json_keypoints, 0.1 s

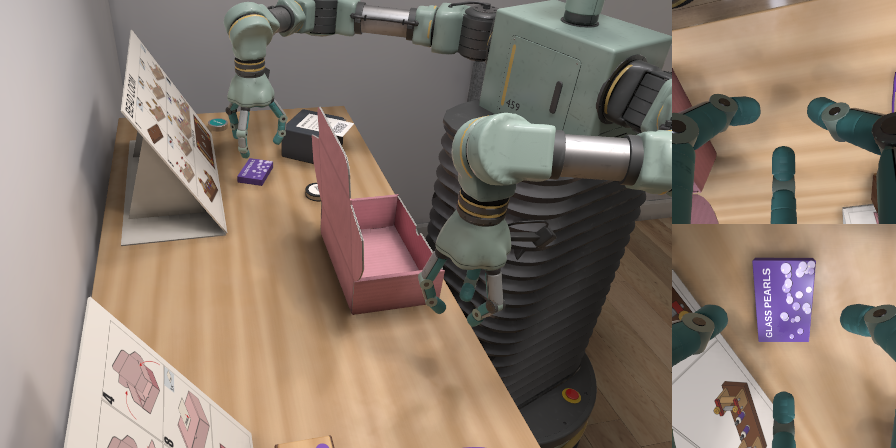R 536 -348 88, 0 1 -100, -27 96 1, 85, tips 0 -51 147, 44 25 147, -44 25 147. L 533 287 124, 0 0 -100, 1 100 0, 38, tips 0 27 147, 24 -14 147, -23 -14 147. Base. Camera 1026 694 675, -46 -68 -57, -84 54 4
{"right": {"points": [536.5, -348.3, 207.9, 550.7, -398.2, 87.6, 522.0, -296.8, 88.2], "thumb": [0.0, -50.7, 146.8], "index": [44.1, 25.3, 146.9], "middle": [-43.9, 25.2, 146.6]}, "left": {"points": [532.5, 286.7, 244.1, 533.3, 316.1, 124.2, 532.9, 258.0, 124.0], "thumb": [0.0, 27.0, 146.9], "index": [23.7, -13.5, 146.6], "middle": [-23.1, -13.6, 146.7]}, "base": [0.0, 0.0, 0.000]}

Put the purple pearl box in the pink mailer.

{"right": {"points": [537.1, -347.7, 201.7, 551.5, -398.0, 81.4, 522.3, -296.0, 82.0], "thumb": [0.0, -51.0, 146.8], "index": [44.4, 25.4, 146.9], "middle": [-44.7, 25.4, 146.5]}, "left": {"points": [532.4, 286.6, 244.0, 533.2, 316.1, 124.2, 532.9, 258.2, 123.9], "thumb": [0.0, 26.8, 146.8], "index": [23.8, -13.6, 147.0], "middle": [-23.3, -13.5, 146.7]}}
